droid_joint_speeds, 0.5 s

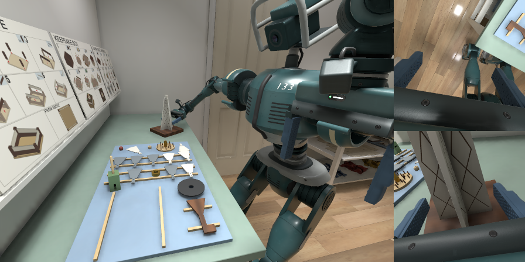R joints 87 109 -141 55 27 78 -129, 218 -687 855, 90 32 -29, 33 -94 -1, 102. L joints 104 70 -71 121 -67 115 -124, 332 301 1072, 0 0 -100, 0 -100 0, 110. Torso joints 336. Base. Camera 612 413 1209, -46 -82 -34, -88 48 4

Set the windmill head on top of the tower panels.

[0.01, 0.08, -0.04, -0.23, -0.02, 0.29, 0.07, 0.44, 0.00, 0.00, 0.00, 0.00, 0.00, 0.00, 0.00, 0.00, 0.000, 0.000, 0.000, 0.000]
